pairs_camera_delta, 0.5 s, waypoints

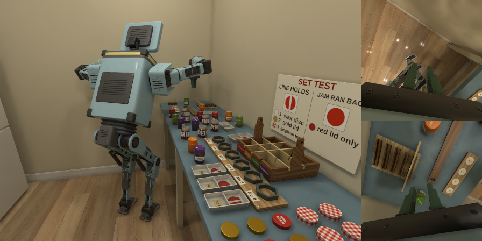R 119 -310 1727, 2 95 31, -68 24 -70, 26. L -549 -320 1695, 0 95 32, 88 -15 46, 22. Base. Camera 460, -1 -95 -32

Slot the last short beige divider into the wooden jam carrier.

R: position x=+43 y=+48 z=+32 rotation rx=+0.8 ry=+33.3 rz=+10.7 | base forward=+0 left=+0 turn_left=+0.0
